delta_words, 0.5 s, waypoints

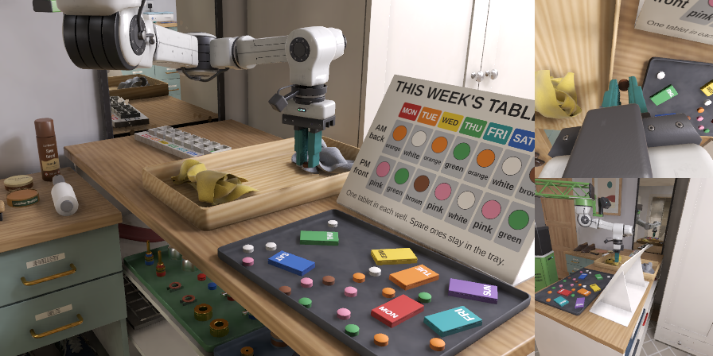R 82 352 1077, 1 100 0, 82 -1 -57, 17. Base. Camera 464, 0 34 94, 100 0 0

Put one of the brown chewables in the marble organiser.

R left 103 away 173 tipaway 0 close 17 B500500500
